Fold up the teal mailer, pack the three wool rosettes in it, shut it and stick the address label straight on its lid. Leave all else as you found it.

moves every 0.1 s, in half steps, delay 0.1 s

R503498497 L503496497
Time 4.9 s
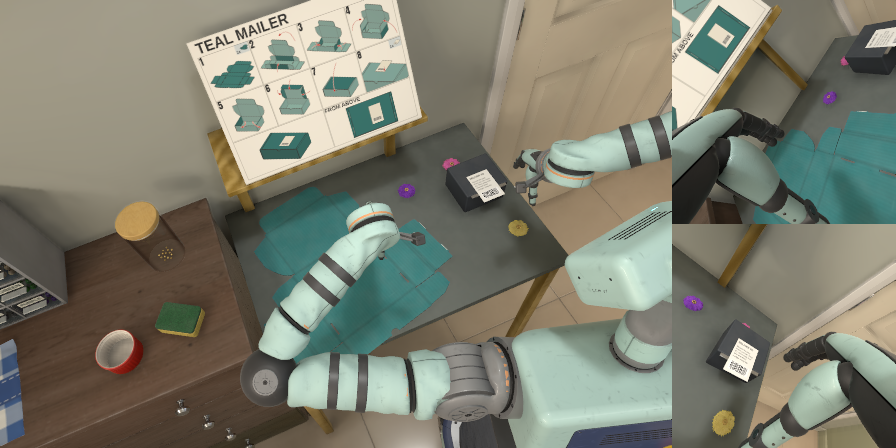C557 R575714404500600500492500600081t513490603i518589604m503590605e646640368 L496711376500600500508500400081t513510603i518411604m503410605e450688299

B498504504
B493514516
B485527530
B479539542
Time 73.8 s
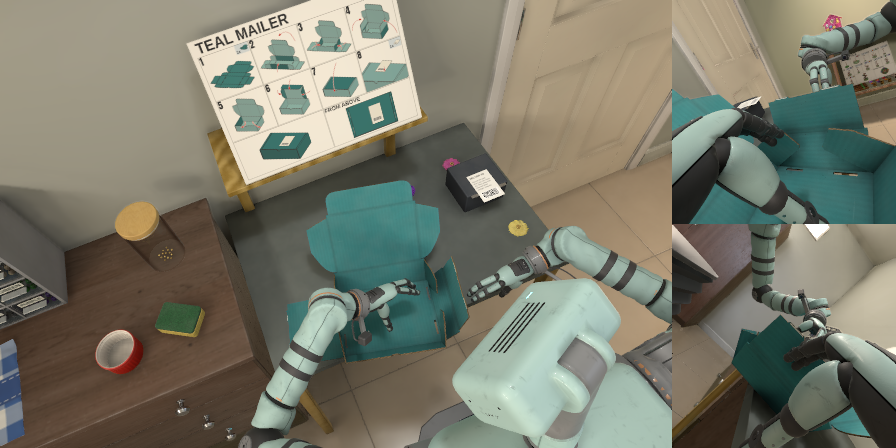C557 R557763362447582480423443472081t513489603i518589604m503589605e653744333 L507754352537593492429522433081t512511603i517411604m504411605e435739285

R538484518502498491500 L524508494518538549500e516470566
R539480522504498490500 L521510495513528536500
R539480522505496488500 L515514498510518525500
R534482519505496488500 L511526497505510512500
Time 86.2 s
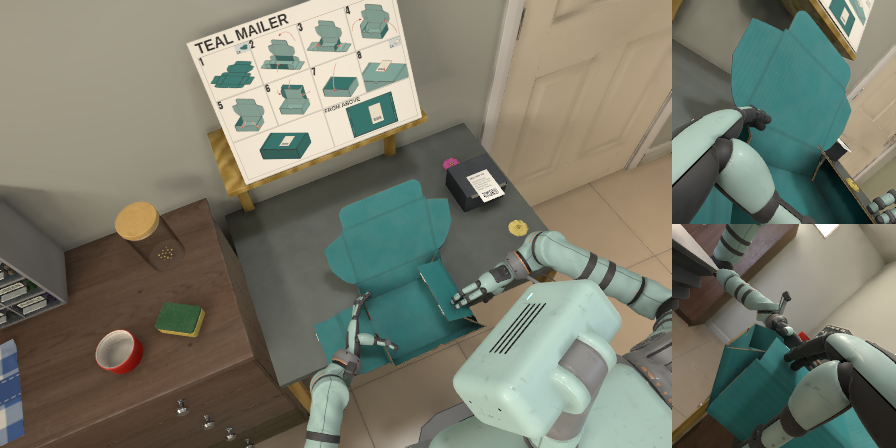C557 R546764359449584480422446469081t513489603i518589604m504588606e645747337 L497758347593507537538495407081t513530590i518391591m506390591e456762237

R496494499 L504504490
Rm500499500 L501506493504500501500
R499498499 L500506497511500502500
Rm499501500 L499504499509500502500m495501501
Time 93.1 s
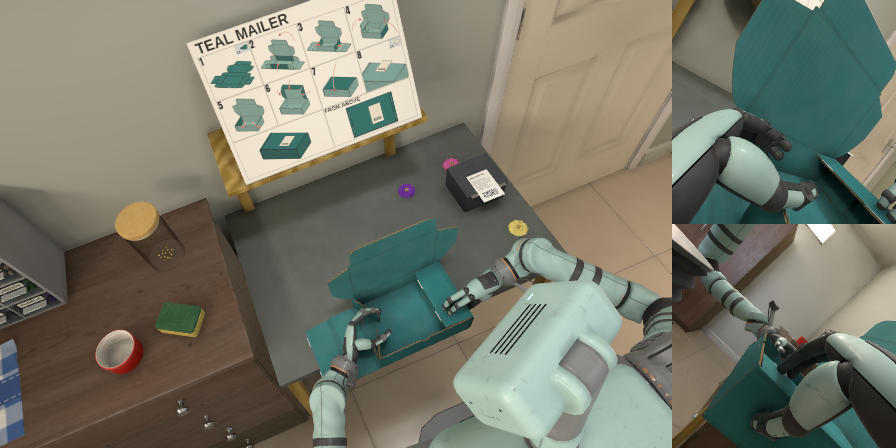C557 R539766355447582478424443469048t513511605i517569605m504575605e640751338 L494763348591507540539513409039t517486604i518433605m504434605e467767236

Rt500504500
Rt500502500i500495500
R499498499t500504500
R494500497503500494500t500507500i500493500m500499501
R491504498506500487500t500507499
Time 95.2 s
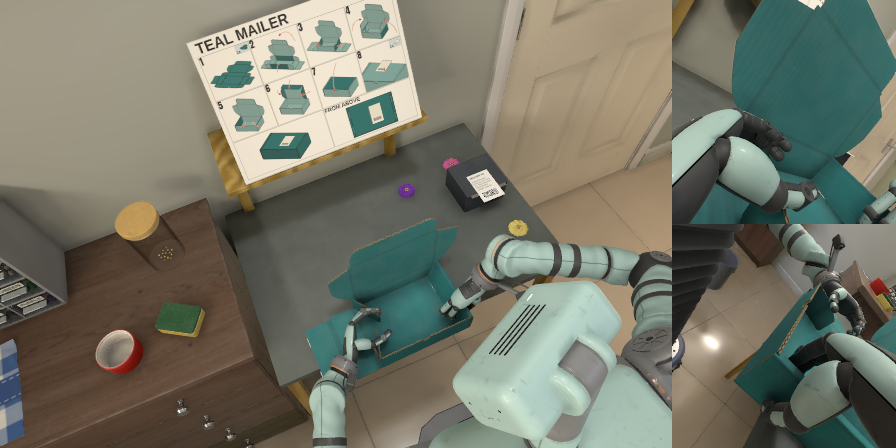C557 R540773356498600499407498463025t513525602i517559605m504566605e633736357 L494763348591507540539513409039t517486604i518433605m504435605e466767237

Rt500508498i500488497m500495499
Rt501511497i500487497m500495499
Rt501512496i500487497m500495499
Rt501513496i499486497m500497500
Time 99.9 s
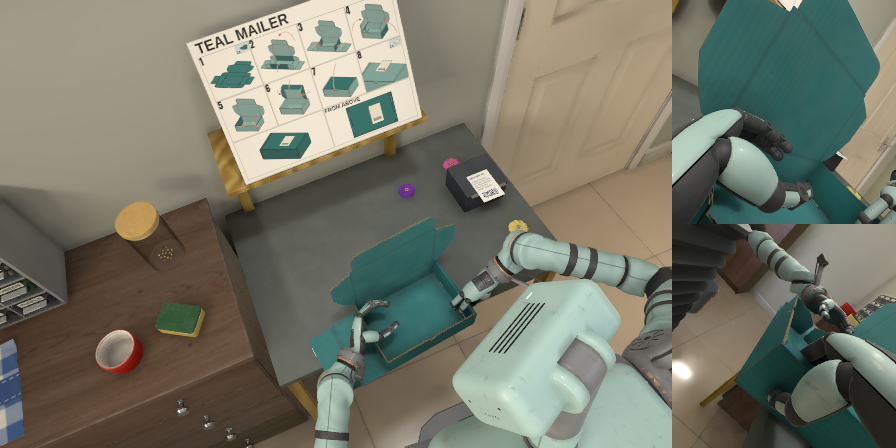C557 R544772359478597490411476461004t513534601i518549605m504553603e641740350 L500756350592513537534519408042t513487604i518433605m503432605e459765241

L541486493516534557500
L543488500517536558500t500501500
L540490509516534557500
L541492518516532554500e467474588
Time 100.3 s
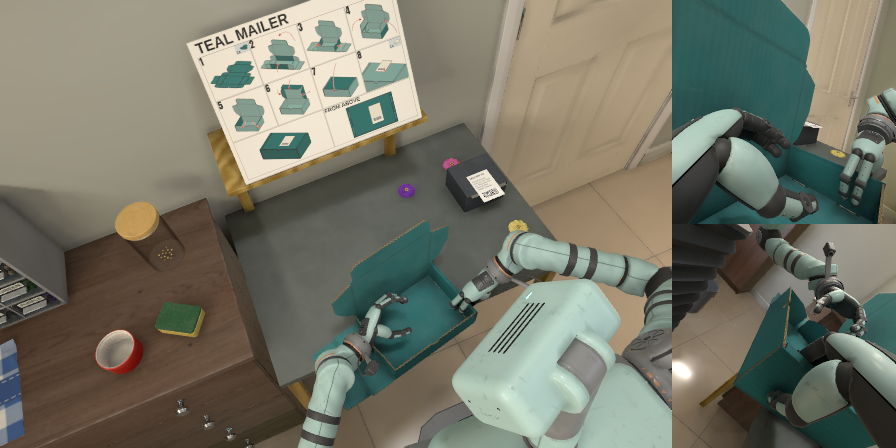C557 R544772359478597490411476461004t512534602i518549605m504553603e641740350 L509755349586548518498537407052t512493604i518429605m503428605e447759255

L541494523514532553500e479474596
L543496530513532552500
Rt505518492m500496498 L543496533514532553500
R500498497501500499500 L543496533514532553500
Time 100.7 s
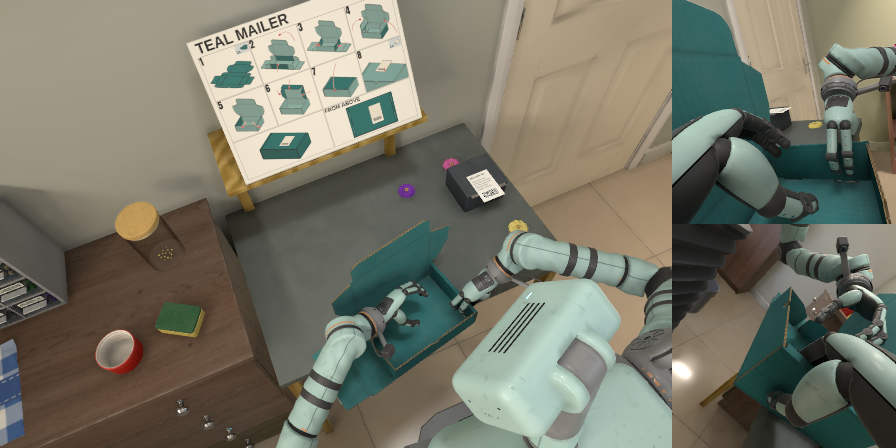C557 R544772359478597490411476461004t512534602i518549605m504553603e641740349 L518756355562578506460538417052t512493604i518429605m503428605e444752277

R500500497503500497500 L541498532514530553500
R500502497503500497500 L537498528514530553500
R500502497501500496500 L534498525516532552500
R499502499501498496500 L528502525514530550500
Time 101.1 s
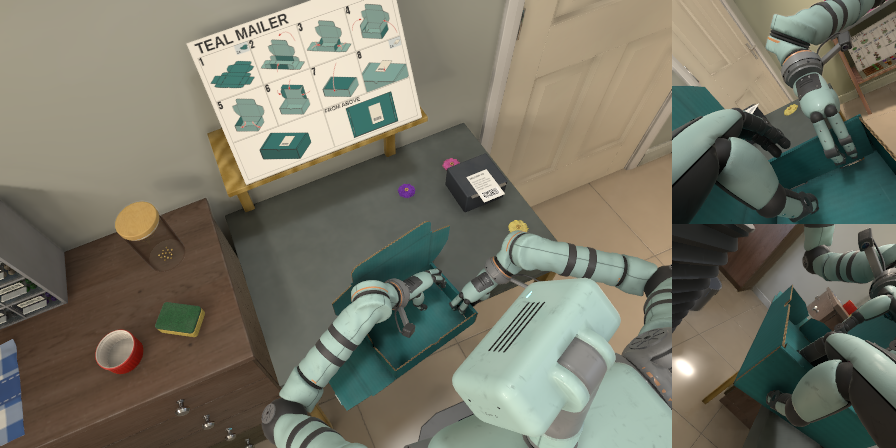C557 R544773358480598492410479461004t513534602i518549605m504553603e640739350 L525757362527596505429523434052t512493604i518429605m503428605e447740300

R499502499503498497500 L521506521512526543500e532464566
L509504511507516525500e520484534
L501498501
hold
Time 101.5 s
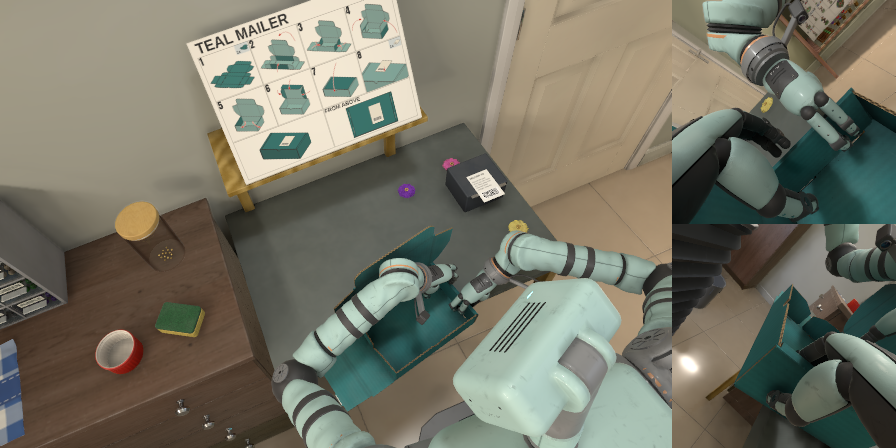C557 R544773358482598492410481460004t513534602i518549605m504553603e640739351 L528758366502600510415507448052t512493604i518429605m503428605e451735309

hold
R500502500499504499500 L500498500500502500500
R499500501499510499500 L501498501500504500500
R499500501500514500500 L502496504500506500500
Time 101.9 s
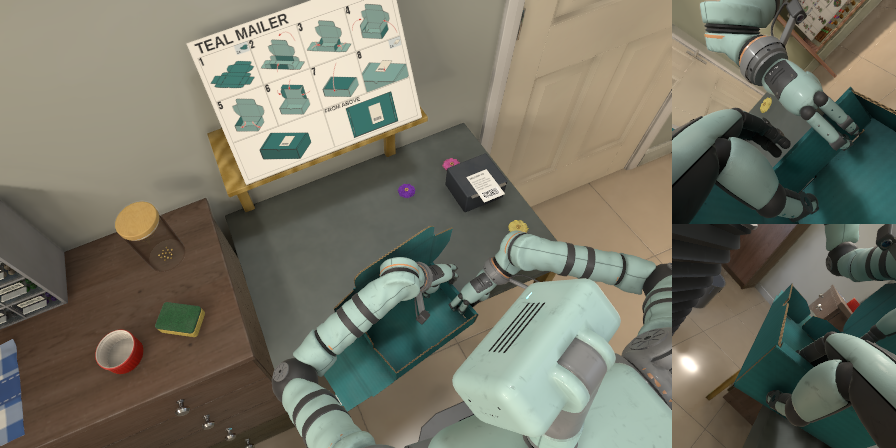C557 R544773359482598492409481462004t513534602i518549605m504553603e640739351 L528758366502600510415507449052t512493604i518429605m503428605e451735309

R499500501500518500500 L500496506500510500500
R497500503500522500500 L500498506500510500500
R497500503500522500500 L500498506501510499500
R499500501501516499500t507518492 L502498504501508499500
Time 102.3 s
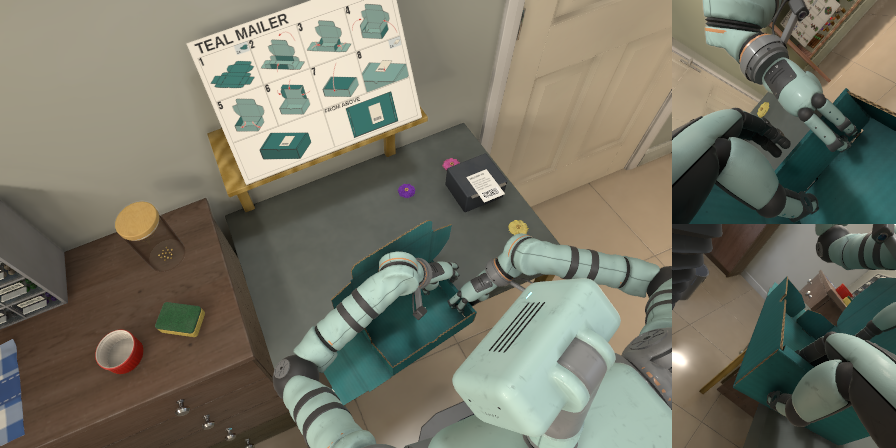C557 R543773359481598495405481475005t512534602i518548605m504554603e642740349 L529758368503600509411507455052t512493604i518429605m503428605e452734310

R500500500501512499500 L501496501500506500500
R500500500
L500498500
hold
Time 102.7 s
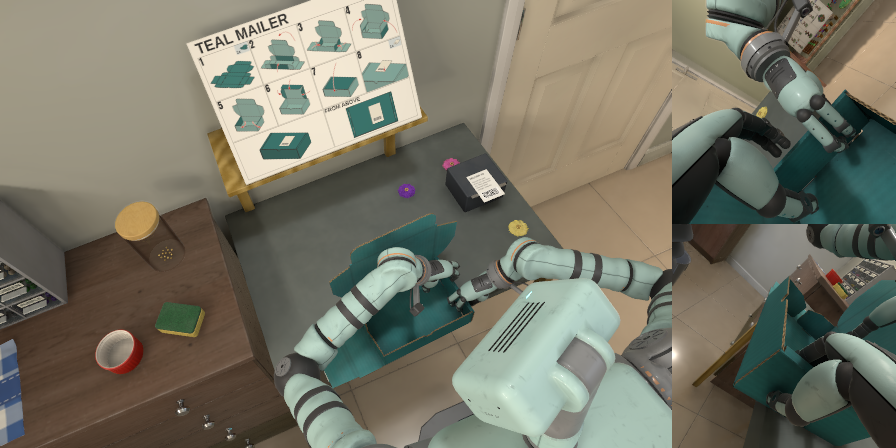C557 R543773360482598496403481482005t513534602i518548605m504554603e643740348 L529758369503599509410507458052t512493604i518429605m503428605e452734311

hold
L498498496500492500500
L498502493500486500500
L497506495500490500500
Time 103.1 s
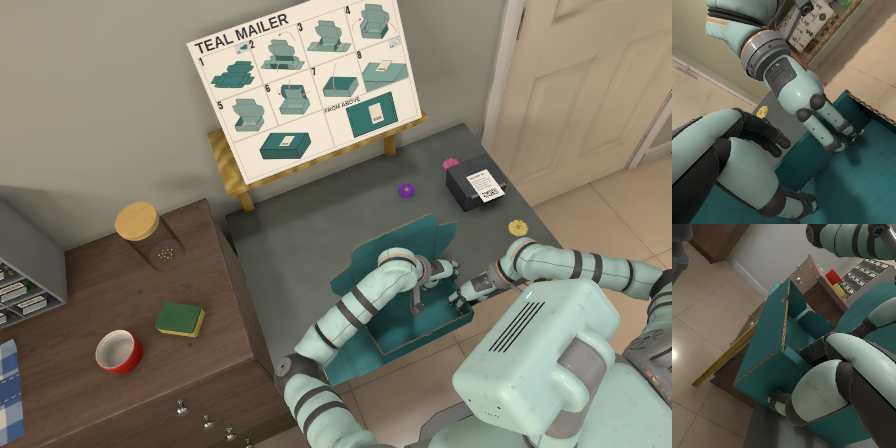C557 R543773360482598496403481482005t513534602i518548605m504554603e643740348 L529758369503599510411507454052t512493604i518429605m503428605e452735310

R501502499 L498508496500496500500
R499506499503500497500 L500512497500498500500
R499508499503500494500 L499512499
R499510499503500494500 L497514497
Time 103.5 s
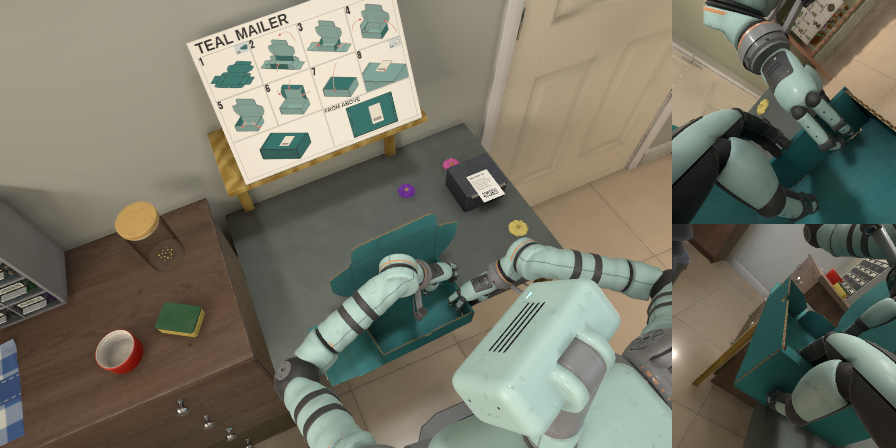C557 R543773360483598498403483482005t513534602i518548605m504553603e642740349 L529760368503599510413508451052t512493604i517428605m503428605e452736309

R499512499503500494500t508518491i498480489 L496516499
L497516500
Li501502501
hold
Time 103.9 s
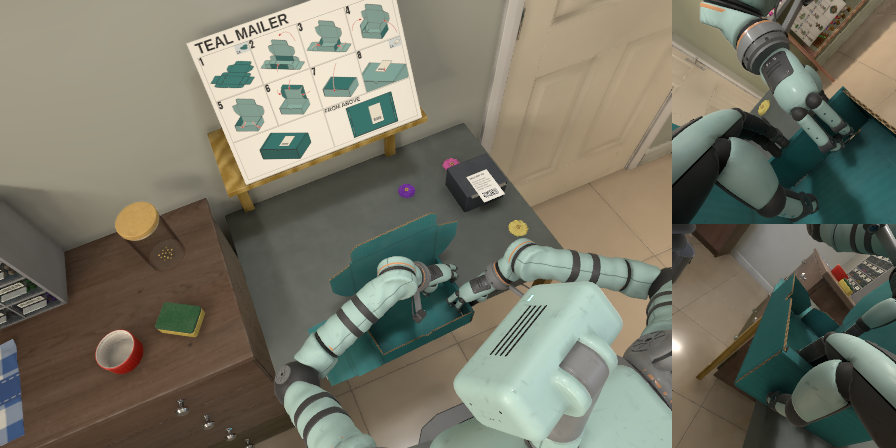C557 R543773360485599499403485482004t513533602i518548604m504553603e641739349 L528761368505599511413510451053t512493604i517427605m503428605e452737308

Li501503501
hold
R501514499501500496500 L497516500i502503501
R500516500503500494500 L497518500i502504501
R499518499502500491500t503520490i498482492
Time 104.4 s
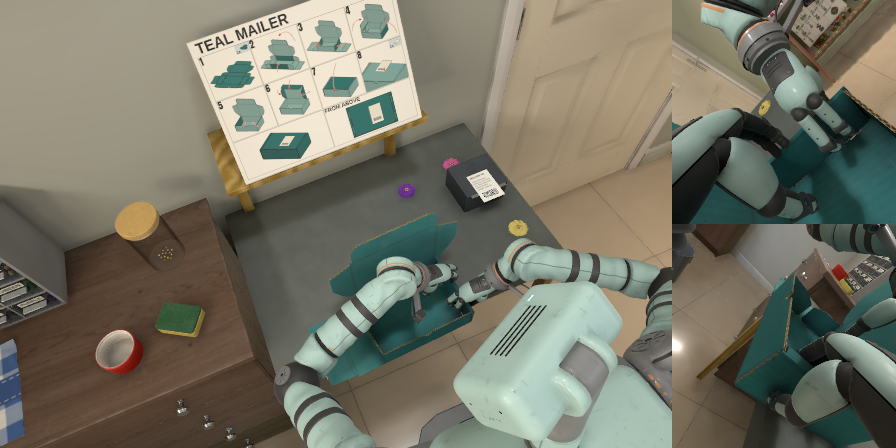C557 R543773360487599500403487482004t513534602i518548604m504553603e641739350 L528761368506599511413510451053t512493604i517426605m503428605e451737308

R499518499504500490500 L500520500
R499520499505500486500 Li501506500
R499522499506500481500
R497522500507500480500 Li502506501
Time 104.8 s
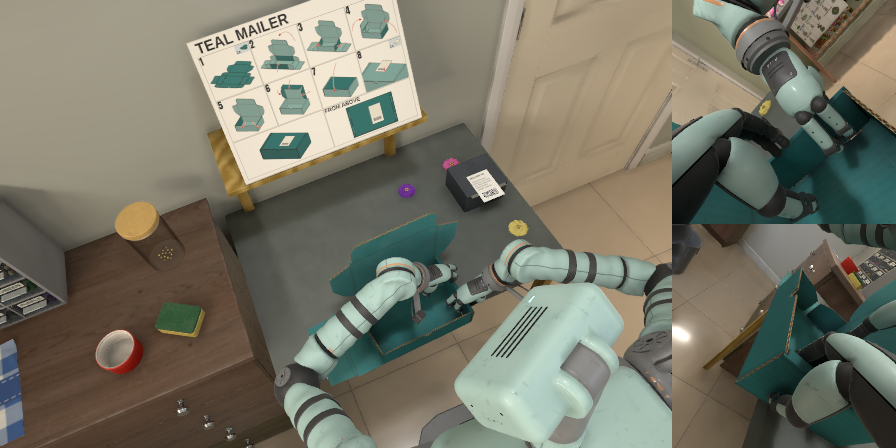C557 R543774360495600503402495482004t511533601i518548604m504552602e638738353 L528761368506599511413511451053t512493604i517427605m503428605e451737308

R497522500507500480500 L497518500
R500522500506500484500 Li502507501
R500522500505500486500
Li502508501
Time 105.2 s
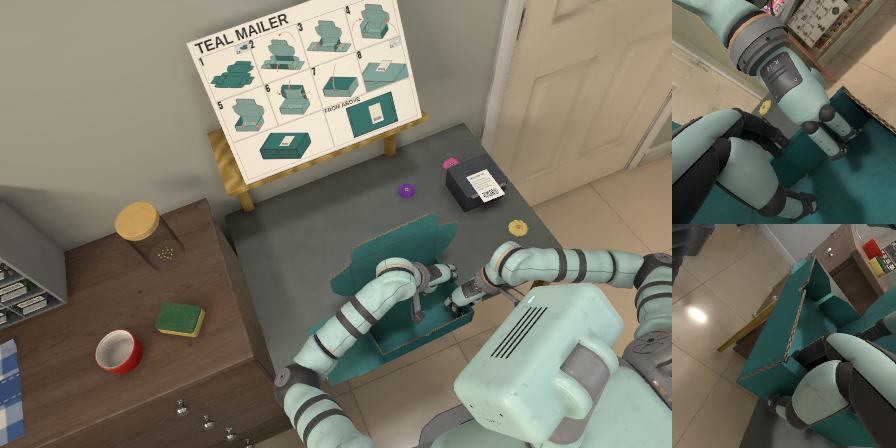C557 R542774359507599509402508482004t511532602i518546604m504551602e633736357 L528761368506599511413511451053t512493604i517426605m503428605e451737308

R501520501 Li502509501
R504512501499500501500
R504504501497500503500 L497520503
R504504501497498503500 L495520506i502510500
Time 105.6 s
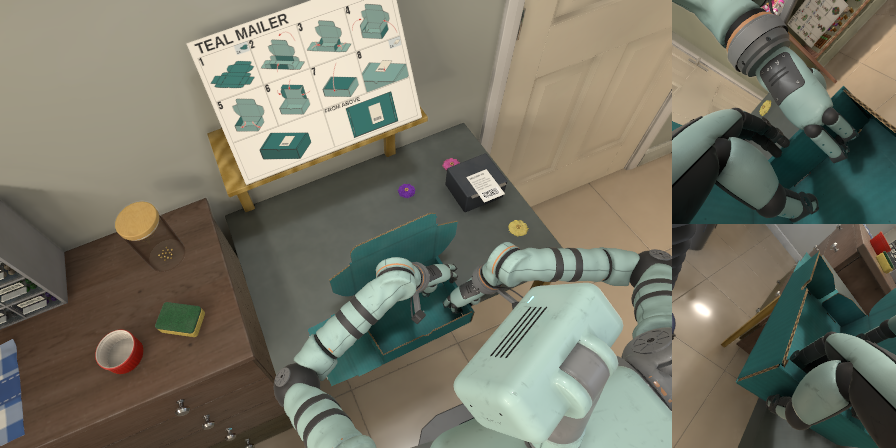C557 R542773359507599509402509482005t511531602i518546604m504551602e633735358 L528761368506599511413511451053t512493604i518426605m503428605e451737308

R504504501 L491520508
L488520511i499510500
L487520512i499511500
L487518512i496512500
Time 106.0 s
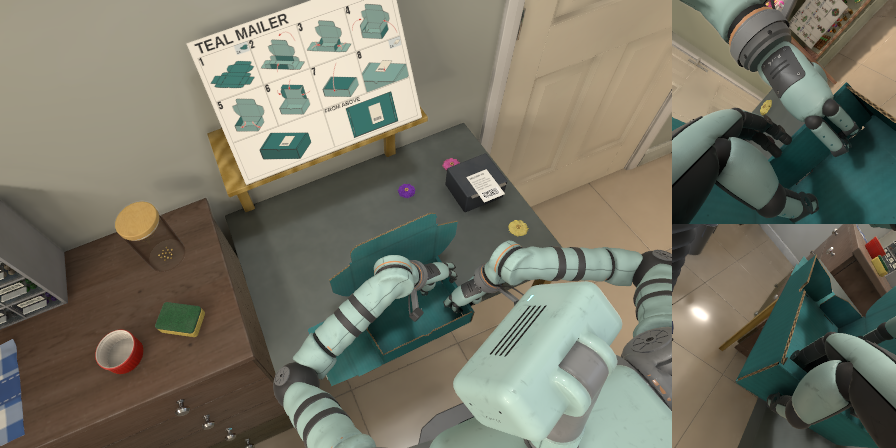C557 R542773359506599508402507482005t511532602i518547604m504552602e634735357 L527761369507599511413511452053t512493604i523425605m503428605e451737308

L487518512i495514500
Li494515500
Li494516500
Li494517500
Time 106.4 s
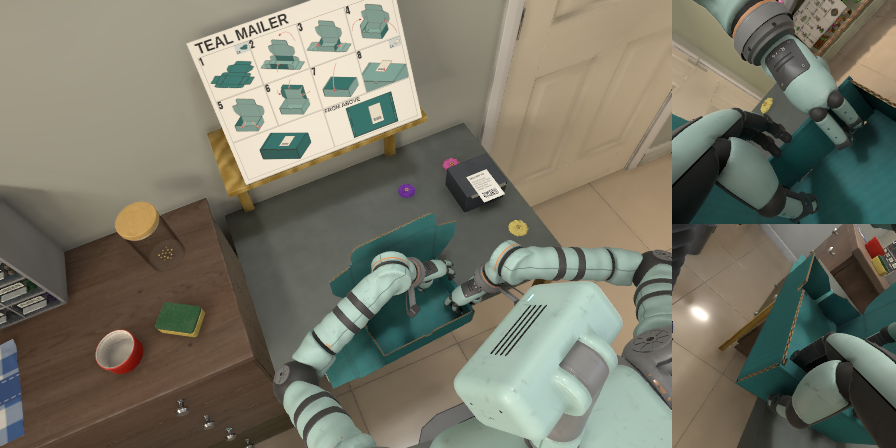C557 R543773360506599508402507482005t511532602i518547604m503552602e634735357 L526761371506599510413511452054t512493604i522424605m503428605e451736308

Li494518500
Li494519499
L490518502i495520499
L491518498i495519498
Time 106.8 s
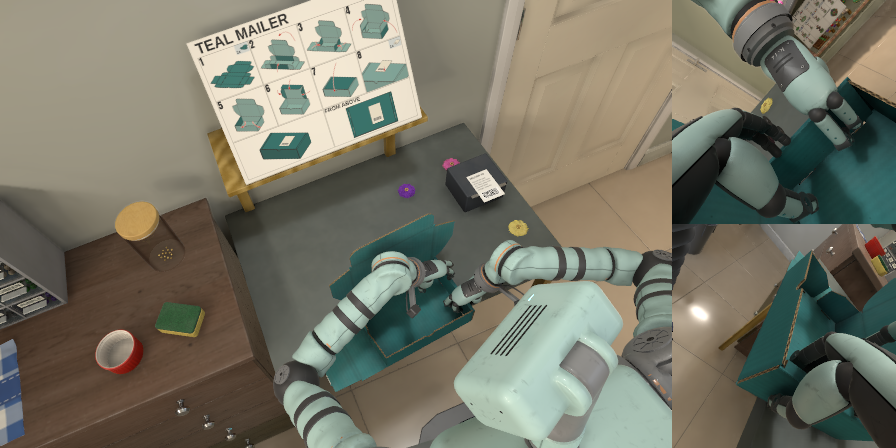C557 R543773360506599508402507482005t510532602i518547604m503553603e634735357 L526761370506599510413511452053t512493604i519426605m503429605e451736308

L494518495i496519498
L492518491
L491518489i498520498
L492518488
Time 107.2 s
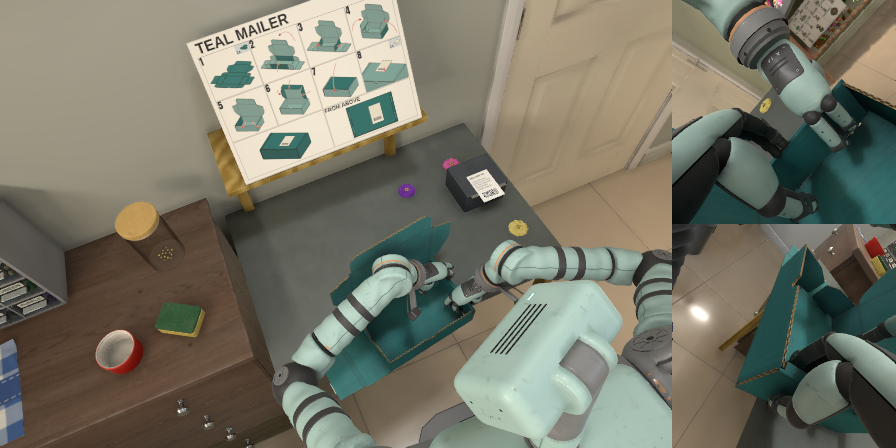C557 R542773360506599508402507481005t509533602i518547604m504553603e634735357 L526761369506599511413510452052t512493604i514427605m503430605e450737307

L495518490i501520499
L497518492m501497501
Rt508521491m500494498 Li503520499m501496501
hold
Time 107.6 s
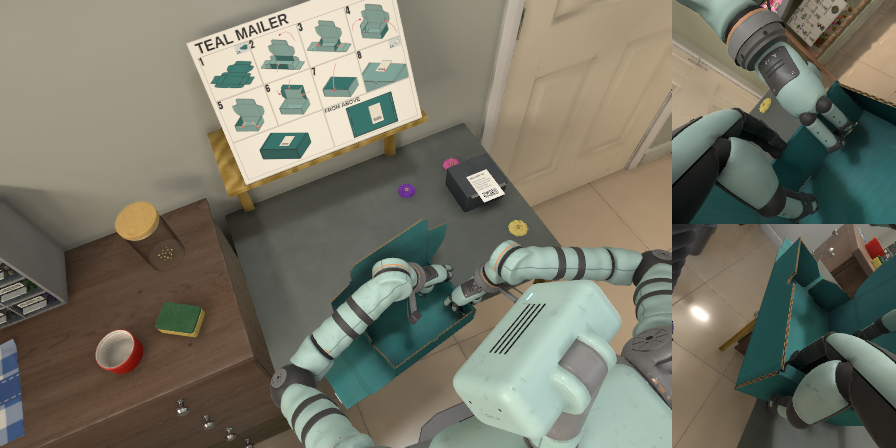C557 R542773360506600508402507481005t509532602i518546604m504554603e634735357 L526761368506599511413510451052t512493604i513427605m503430605e450737306

Li504521498m502496501
hold
Li504522498m501495501
R501504501499502499500 L497514495
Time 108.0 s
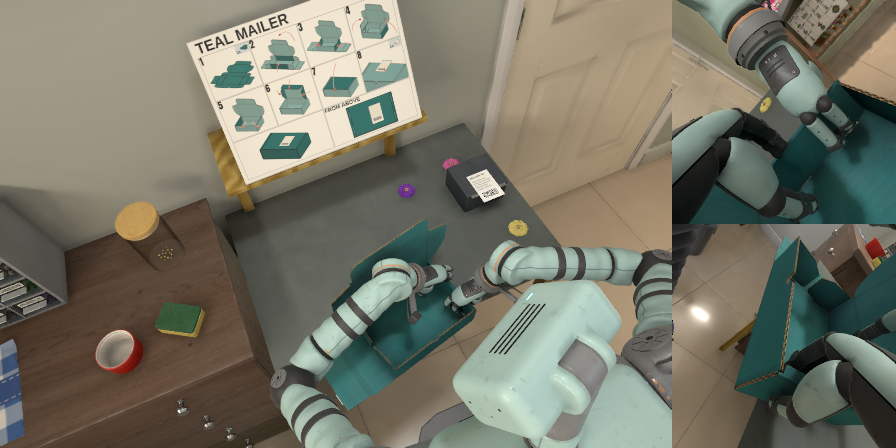C557 R542773359506600508402507481005t509532602i518546604m504554603e634735357 L526761368506599512414511451052t512493604i514427605m504430605e450737306

L497510495i504522498
R503504500497502500500 L500508497m500494501
R503504500496504502500 L503508497497504506500i503522497
R503504500496504502500e501512490 L505508497497506506500m500493501
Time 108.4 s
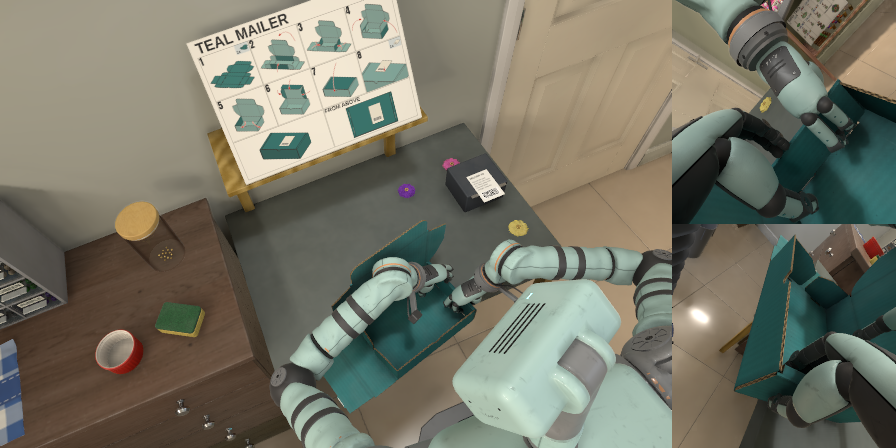C557 R542773359505600505402506483005t509532602i518546604m504554603e635735357 L526760368505599511413510451050t512493604i516430605m504431605e450736307

R501504499496504502500e501510490 L508508500496508504500i502519497
R503504500496504502500e503506494 L509510502i502515498m499501500
R501504501494504500500t509521489 L507510501499506504500i502511498m499504499
R501504501497504500500 L506510500499506504500i502506499
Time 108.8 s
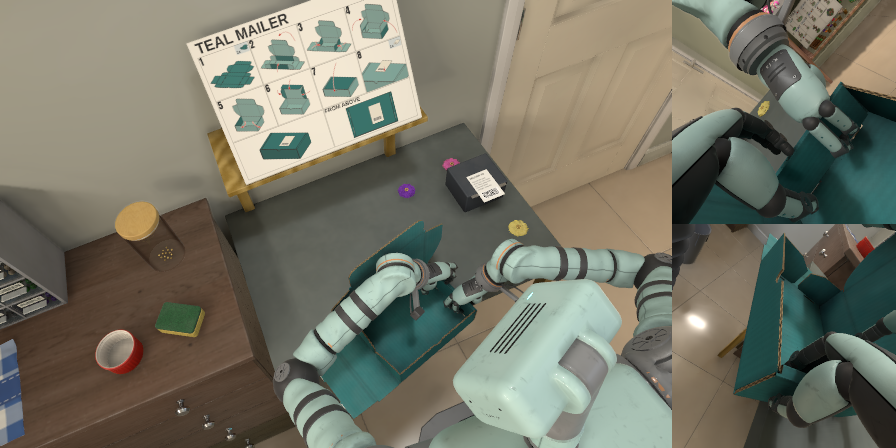C557 R542773359504600501401504485005t509532602i518546604m504554603e635737356 L528760369504599511412509454047t512493604i518441604m503426606e452736309

R503504500497504500500 L504510498497506503500i501502500
Li501499501m500501500
Li501495502
Li501493502
Li501490502
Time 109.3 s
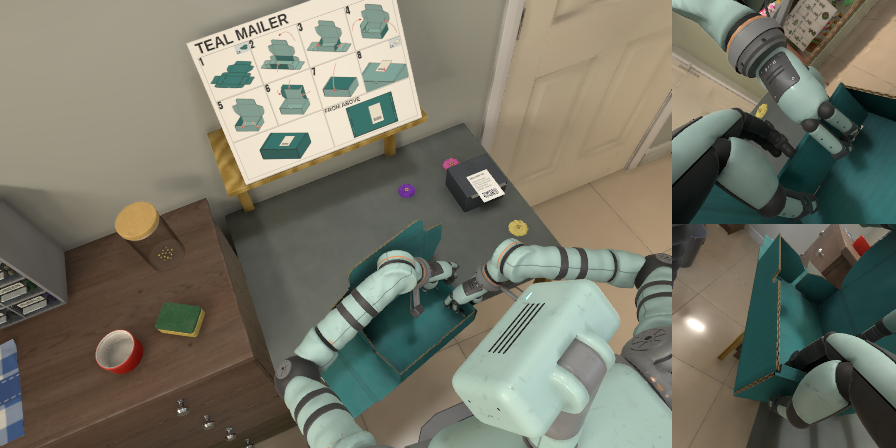C557 R542773359503600500401503486005t509532602i518546604m504554603e636737355 L529760369504599510411508456045t513493604i518442604m503428605e452735310

Rt510521490m500492497 L501508499i501489502
Rt507515494i498489495m500495498 Li500491501
Rt502505499i499497499m500499500 Li500491501
Rt499500500i501500500m500502501 Li500493500
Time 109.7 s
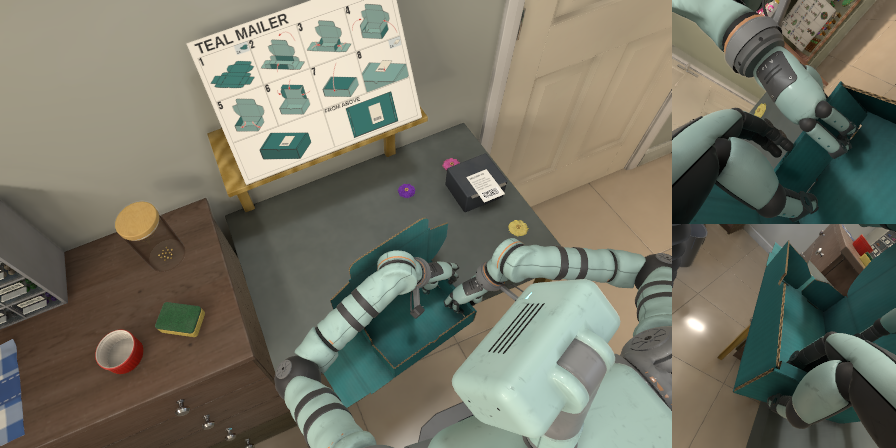C557 R543773359503600500401503486005t510532602i517546604m504553603e636737355 L529761369504599510410508456050t513493604i519431606m503428605e452735310

Rt499499500i501501500m500503501 Li500495500
Rt500499499m500504500
Rt500498500i500502500m500504500 Li499497499
Rt501492500i500508500m500506500
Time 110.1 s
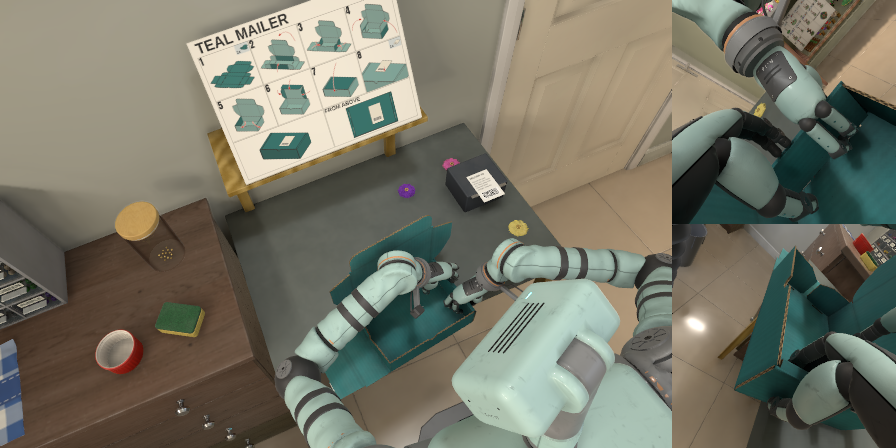C557 R543773359503600500401503486010t509530602i518548605m504557603e636737355 L529761369504599510410508456052t513493604i518427606m503428605e452735310

Rt502489501i500512500m500505501
Rt503492502i500509501 Li500498500
Rm499500502 L500502497i499500500
Rm499498501 L500500497i500502500
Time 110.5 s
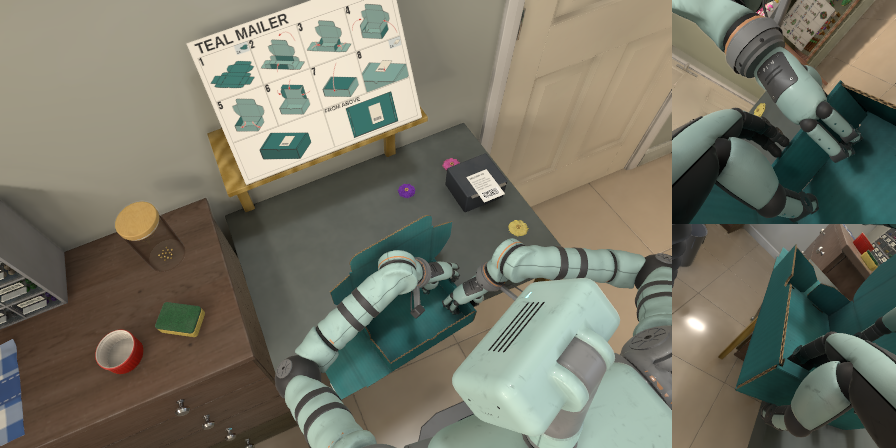C557 R543774359504600500401503486028t511520604i518559605m504562604e636737355 L529761369504599510410508456054t513493604i518425605m503428605e452735310

Ri499500500 L500494497i500503500
L500488497i500503500
L500482497
L500482497i500501500
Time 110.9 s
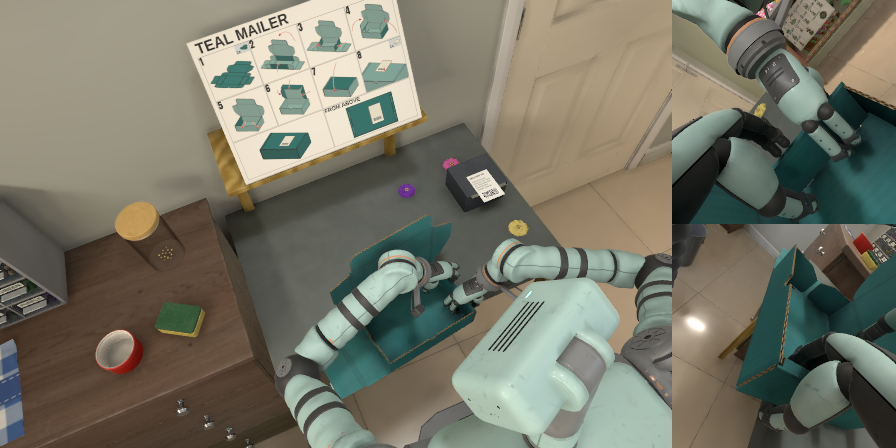C557 R543774359504600500401503486028t512519604i518560605m503560605e636737355 L529760369503600509410507456052t512493604i517428605m503428605e452734311

hold
hold
hold
hold
hold
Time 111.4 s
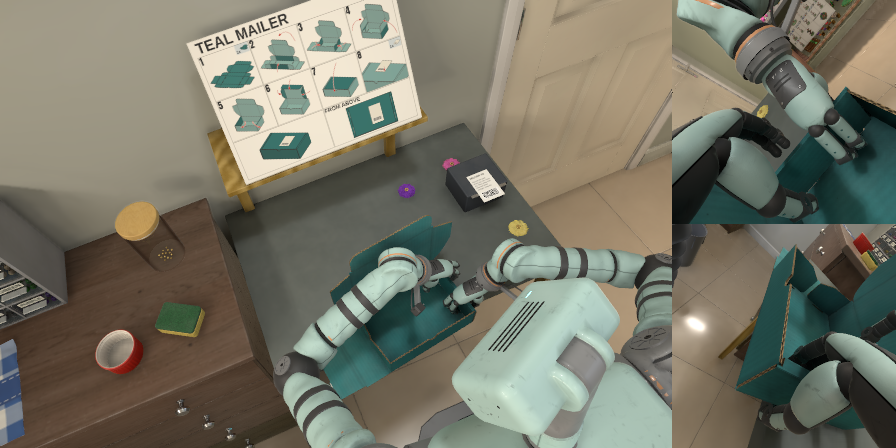C557 R543774359504600500401503486028t512519604i517560605m503560605e636737355 L529758369503600509410507456052t512493604i517428605m503428605e452733311

R498496496
hold
hold
Rt501499500 L496496496501500501500
Rt501493500i500506500m500506500 L475490486509504505500t500506500i500494500m500494500
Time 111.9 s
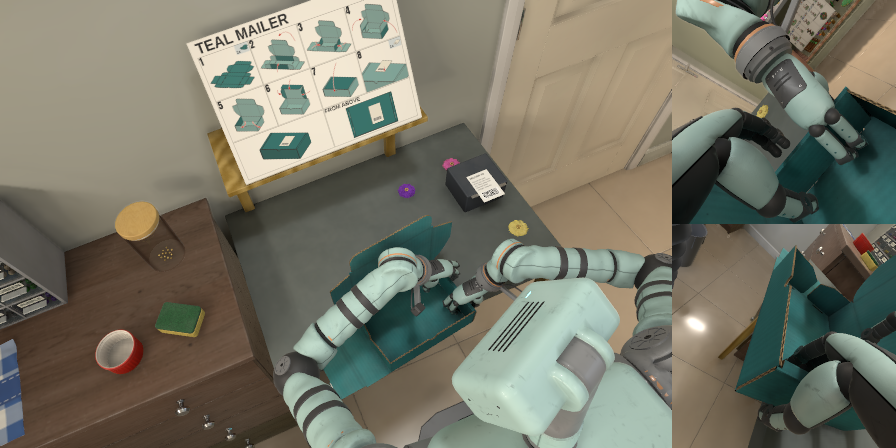C557 R543774359504600500401503486028t512519604i517560605m503560605e636737355 L529758369503599510410507457052t512493604i517428605m503428605e451733311

R499496499t500488500i500512500m500511500 L452486473519510509500t500512500i500489500m500489500e461504463
R500484497t500484500i500516500m500516500 L431488463525514511500t500515499i500485499m500484500e449506443
R500470497t500482500i500517500m500517500 L421494459528516514500t500512499i500489499m500487500
R500454497t500484500i500514500m500518500 L416506462529516515500i500494499m500493500
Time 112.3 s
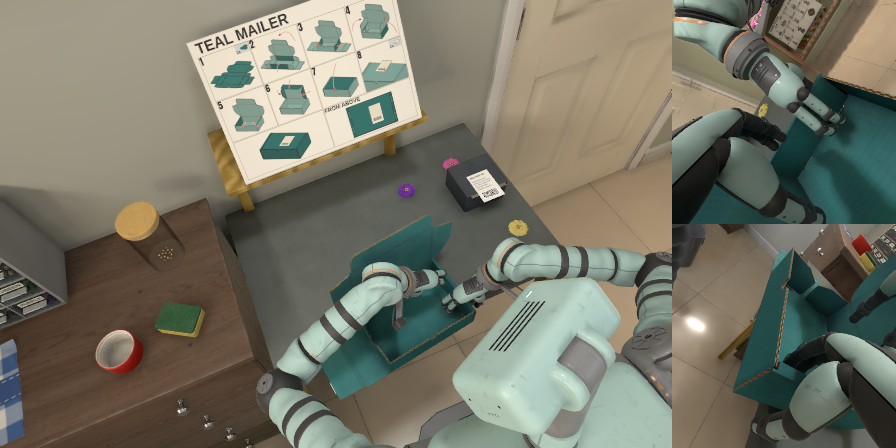C557 R543770359503600500401503486061t513503605i517577606m503576605e636735356 L514756363496596528406506467081t512508604i518413605m503413605e440734299

R500442500t500486498i500510499m500514500 L416518468528516517500
R500442500i500507498 L434524484521512513500
R499450499 L456526498510506506500
R497466500500498500500 L472526513
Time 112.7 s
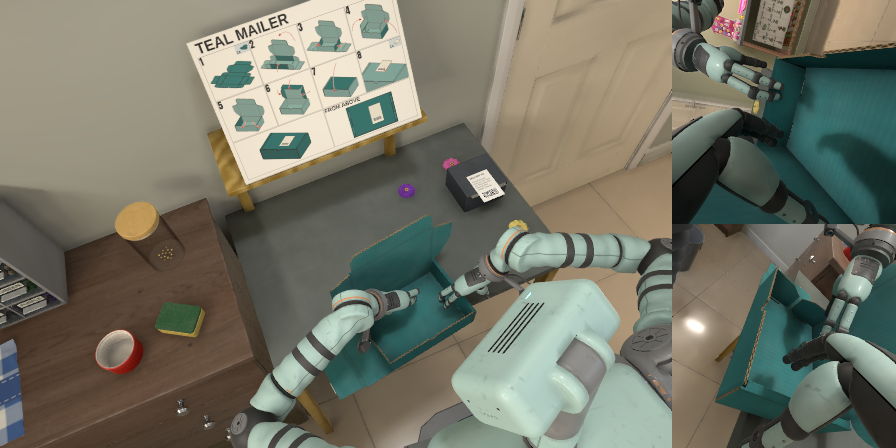C557 R542759359504600500401504486081t513490603i518588604m503590605e635727361 L499761359491590543403502476081t512510603i518411604m503411605e432735285

R493480502500494503500 L483524522
R485486505499490504500 L489514528
R478490507499486504500 L492504530
R472492510499486504500 L492500530
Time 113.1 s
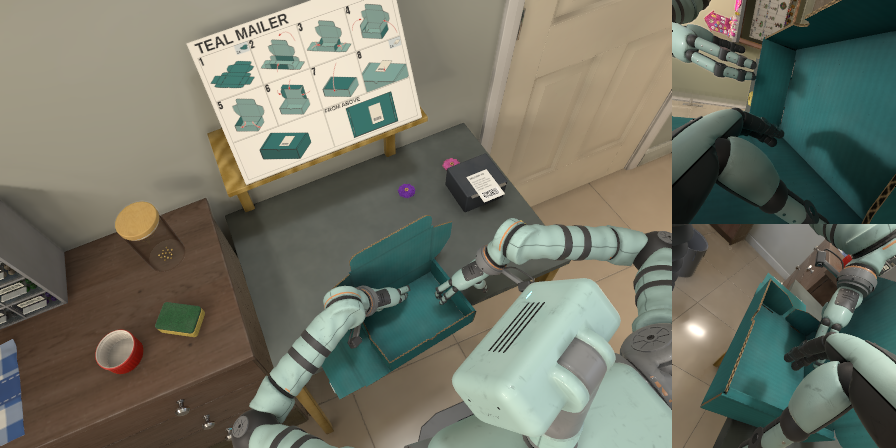C557 R539756360501600500402501479081t512489603i518589604m503590605e632726363 L496765366491590543403502476081t512510603i518411604m503411605e434736286

R469492510500486506500 L494498527e512506519
R466494508499488504500 L499492516500498500500
R466496505500492503500 L501484501497496497500
R465500503501494501500 L502472489488490495500
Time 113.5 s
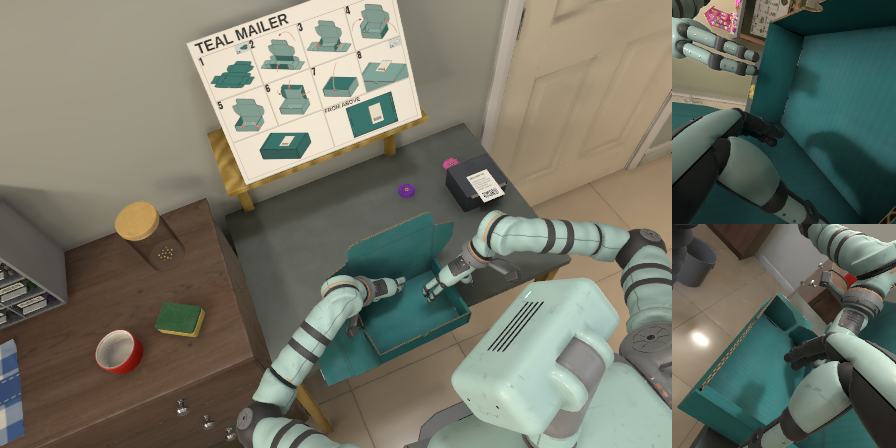C557 R531755363498600499405498470081t512489603i518589604m503590605e624728366 L495764370491591541403502474081t512510603i518411604m503411605e435736289

R460502502500494500500 L503462479483486492500
R459502501500496500500e452514506 L500466467480486490500
R460504499501496501500 L489480458478488488500
R464506498 L467488444477490487500
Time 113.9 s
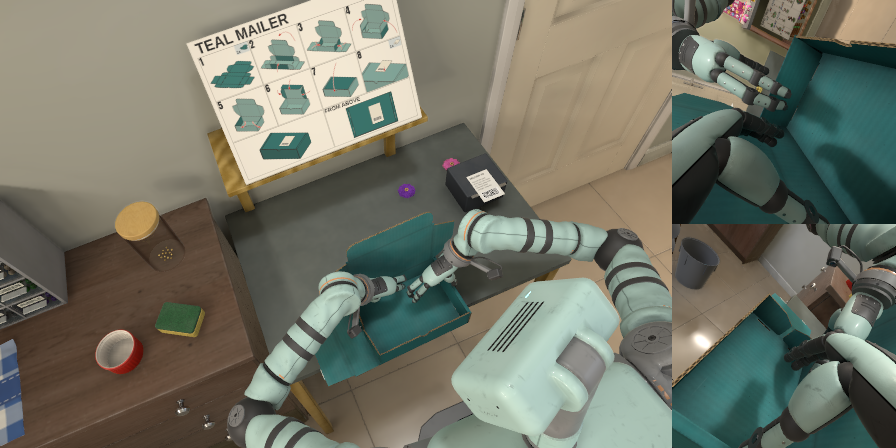C557 R522756363498600499406498467081t512489603i518589604m503590605e615730367 L495758363494596527407504464081t512510603i518411604m503411605e431730288

R473510497 L445490429475492486500
R481520497 L429492418476492484500
R490532496 L421494411479492484500
R494548495 L420496412485492487500e471464391
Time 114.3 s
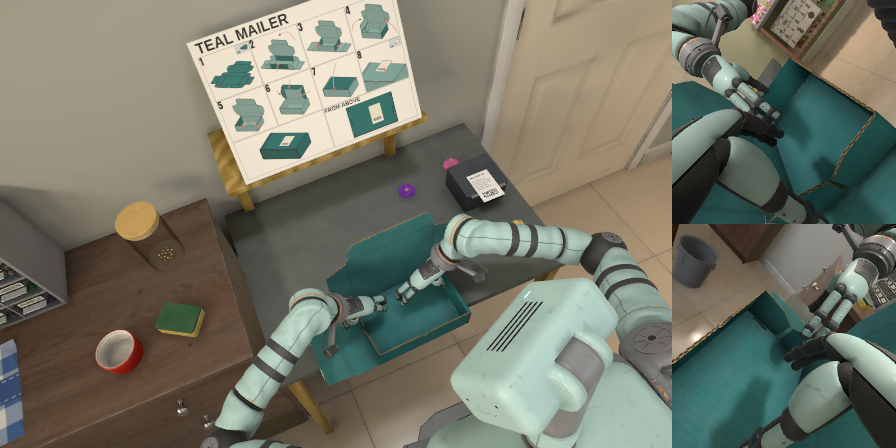C557 R518762363498600499406498466081t512489603i518589604m503590605e610733366 L480757345505599510410509457081t512510603i518411604m503411605e421722269

R498556496 L421498414489492488500
R500546497 L421510414499490486500
R501530499500500500500 L421526414508488483500
R500512497 L419540414512486478500e527506374
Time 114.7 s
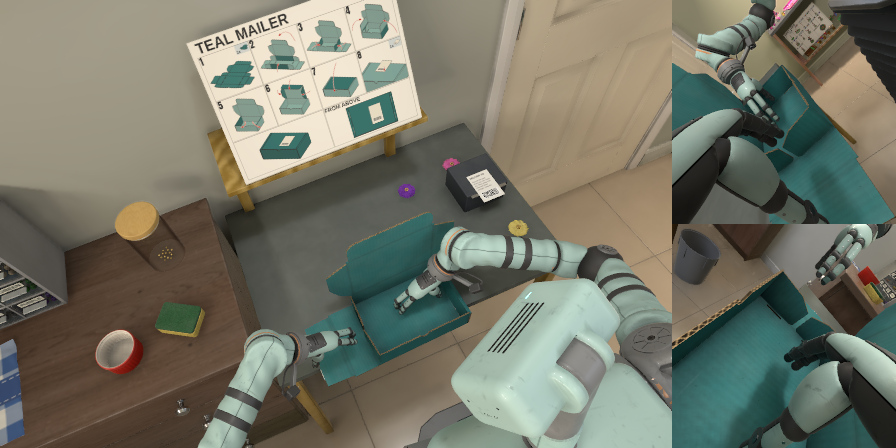C557 R517772362498600499406498466081t512489603i518589604m503590605e610739362 L463759326516598510415519450081t512510603i518411604m503411605e420714241

R501502499 L422550419516486476500
L437546433514488481500
L455534452510492485500
L476518473
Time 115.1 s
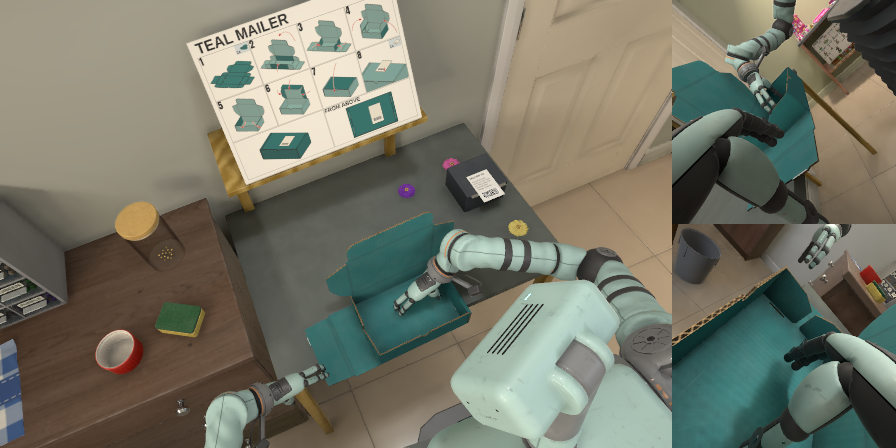C557 R517773362498600499406498466081t512489603i518589604m503590605e610739362 L450769312530593522425537446081t512510603i518411604m503411605e428722222

hold
L501500499
L501498499500500500500
hold
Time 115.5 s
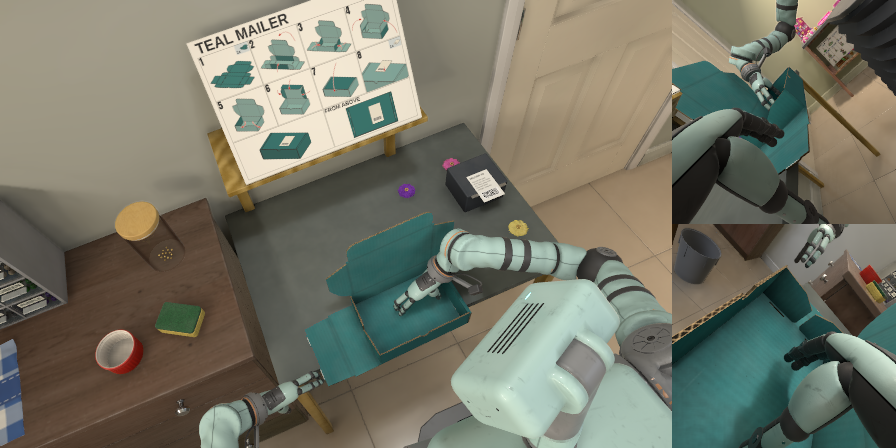C557 R517773363498600499406498466081t512489603i518589604m503590605e610739362 L448770311531593522425538446081t512510603i518411604m503411605e429722221

hold
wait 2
R503496500 L503496500
R504496501 L504496501
hold
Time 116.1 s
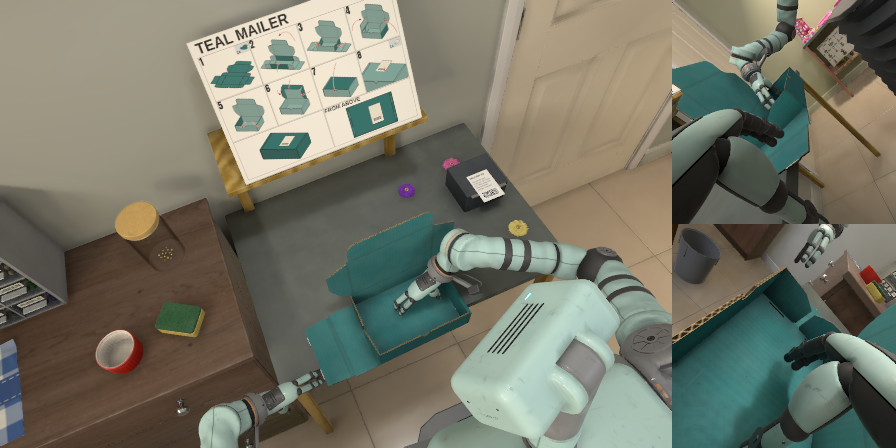C557 R517772363498600499406498466081t512489603i518589604m503590605e610739362 L449770311531593522425538446081t512510603i518411604m503411605e429722221

hold
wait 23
R501506499500498500500 L500524492504496496500
R499514501500496500500 L501552484509492490500
R497520503500496500500 L504562487511492488500
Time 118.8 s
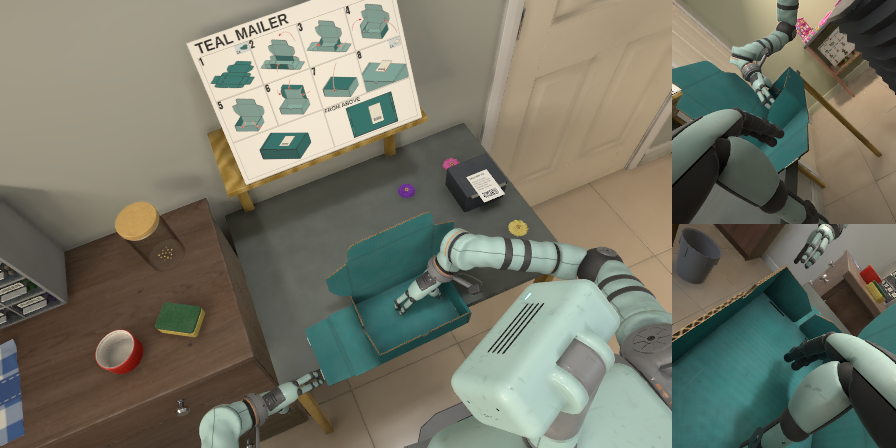C557 R517774363498600499406498465081t512489603i518589604m503590605e610740362 L448774310533591525427541445081t512510603i518411604m503411605e433728219

R497520503500496500500 L504560496511494488500
R499514501 L507552504508496488500
L509542511505496491500
R501512501m500499501 L514524515504498496500
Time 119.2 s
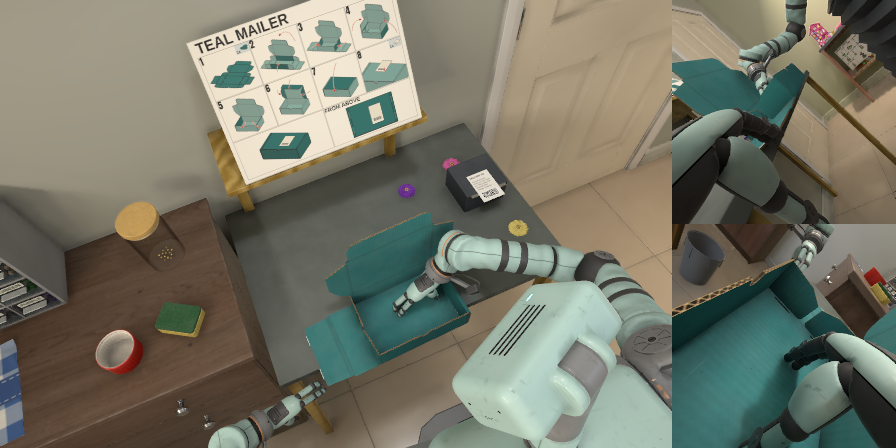C557 R516776363497600499407497463081t513489603i518589604m503590605e609741361 L450787310540586533434552446081t512510603i518411604m503411605e439740221

Rt500501500 L522506514
L526494513
R503512500t499502501 L526484513
L520464510e487482496
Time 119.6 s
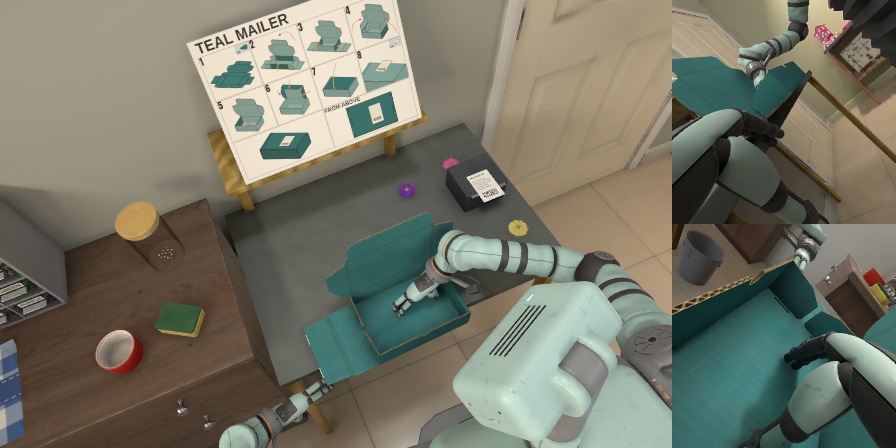C557 R516776363497600499407497463081t513488602i518589604m504590604e609741361 L454788313541585534435553446081t512510603i518411604m503411606e440742222

Rt499503501 L512442505
Rm500500502 L510432504m501499499
L513430506m501498499
Rt499503501 L522434512497502503500
